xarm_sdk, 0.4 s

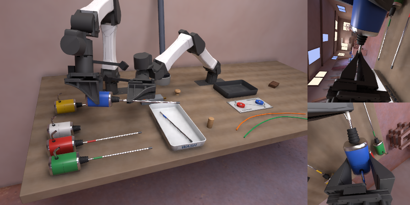R 386 -399 153, 36 -7 -93, 89 -29 36, 51. L 415 -303 153, 95 -31 -9, -8 3 -100, 5. Camera 1017 -463 520, -79 33 -51, 34 94 7
right.set_servo_cartesian([385.7, -398.6, 152.5, 158.8, -2.2, 72.9])
right.set_gripper_position(574)
left.set_servo_cartesian([415.3, -303.4, 153.2, -95.0, 0.2, -107.9])
left.set_gripper_position(53)

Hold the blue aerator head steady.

right.set_servo_cartesian([384.1, -397.9, 150.2, 159.1, -1.8, 72.8])
right.set_gripper_position(518)
left.set_servo_cartesian([413.5, -302.6, 150.7, -95.2, 0.7, -107.5])
left.set_gripper_position(0)
